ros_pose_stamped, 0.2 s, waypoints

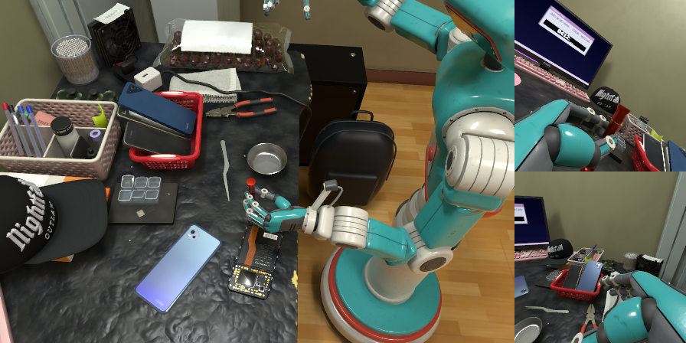R 423 -95 224, -5 79 -61, 99 10 5, 63, tips 10 -8 81, 14 69 82, 3 70 83, -8 70 80, -19 69 68. L 391 240 99, 86 -50 3, -49 -86 -13, 6, tips 11 -25 81, 13 -42 84, 2 -40 83, -9 -39 81, -14 -26 40. Camera 300 585 632, 15 -59 -80, -96 -27 2
right_pose: {position: {x: 0.4227, y: -0.0951, z: 0.2240}, orientation: {x: -0.593, y: -0.674, z: -0.313, w: 0.311}}
right_gripper: {position: 0.0634}
right_thumb: {thumb_x: 0.0098, thumb_y: -0.0076, thumb_z: 0.0813}
right_index: {index_x: 0.0139, index_y: 0.0694, index_z: 0.0821}
right_middle: {middle_x: 0.0026, middle_y: 0.0698, middle_z: 0.0827}
right_ring: {ring_x: -0.0083, ring_y: 0.0701, ring_z: 0.0803}
right_little: {little_x: -0.0186, little_y: 0.0686, little_z: 0.0676}
left_pose: {position: {x: 0.3911, y: 0.2402, z: 0.0993}, orientation: {x: 0.660, y: -0.224, z: 0.703, w: 0.141}}
left_gripper: {position: 0.0065}
left_thumb: {thumb_x: 0.0113, thumb_y: -0.0246, thumb_z: 0.0815}
left_index: {index_x: 0.0133, index_y: -0.0416, index_z: 0.0840}
left_middle: {middle_x: 0.0025, middle_y: -0.0402, middle_z: 0.0833}
left_ring: {ring_x: -0.0086, ring_y: -0.0392, ring_z: 0.0807}
left_little: {little_x: -0.0143, little_y: -0.0258, little_z: 0.0398}

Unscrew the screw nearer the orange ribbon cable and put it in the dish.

right_pose: {position: {x: 0.4226, y: -0.0952, z: 0.2240}, orientation: {x: -0.592, y: -0.674, z: -0.313, w: 0.311}}
left_pose: {position: {x: 0.3917, y: 0.2401, z: 0.1059}, orientation: {x: 0.645, y: -0.264, z: 0.693, w: 0.184}}
left_gripper: {position: 0.0000}
left_thumb: {thumb_x: 0.0111, thumb_y: -0.0390, thumb_z: 0.0752}
left_index: {index_x: 0.0131, index_y: -0.0315, index_z: 0.0808}
left_middle: {middle_x: 0.0028, middle_y: -0.0350, middle_z: 0.0811}
left_ring: {ring_x: -0.0083, ring_y: -0.0376, ring_z: 0.0802}
left_little: {little_x: -0.0135, little_y: -0.0259, little_z: 0.0395}
